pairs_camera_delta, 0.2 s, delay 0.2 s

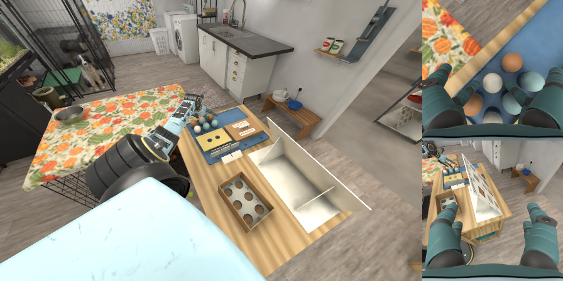R 510 236 211, -9 -33 94, 100 -6 7, 112, tips 19 -66 131, 19 66 131, -19 66 131, -19 -66 131. L -56 -165 927, 18 17 97, 95 25 -22, 112, tips 18 92 115, 19 -73 125, -19 -32 131, -19 31 131. Base. Head 52 49. Camera 662, 0 -66 -75

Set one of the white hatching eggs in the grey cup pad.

R: position x=+0 y=+0 z=+0 | L: position x=+0 y=+8 z=+8 rotation rx=-0.1 ry=+0.0 rz=+0.0 thumb thumb_x=+0 thumb_y=+0 thumb_z=+0 index index_x=+0 index_y=-4 index_z=-1 middle middle_x=+0 middle_y=+0 middle_z=+0 ring ring_x=+0 ring_y=+0 ring_z=+0 | base forward=+0 left=+0 turn_left=+0.0
